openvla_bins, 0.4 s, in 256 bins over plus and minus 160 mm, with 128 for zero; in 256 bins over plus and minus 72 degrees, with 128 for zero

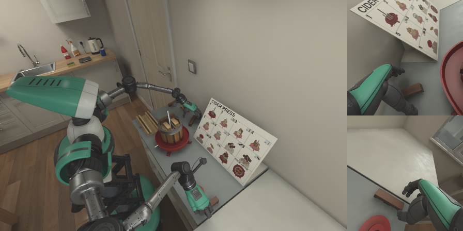R 131 400 700, 19 73 66, 52 50 -70, 44, tips 15 17 124, 23 76 125, 6 76 125, -10 40 66, -21 39 59. L 131 17 1157, 10 77 63, -95 -12 30, 96, tips 15 12 123, 21 -104 125, 4 -107 125, -13 -107 122, -28 -104 102. Base. Camera 831, -11 -76 -64

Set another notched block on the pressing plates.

128 128 128 128 128 128 118 128 128 128 128 128 128 128 128 128 128 128 128 128 128 128 127 129 126 130 135 134 255 128 128 128 128 128 128 128 128 128 128 128 128 128 128 128 128 128 128
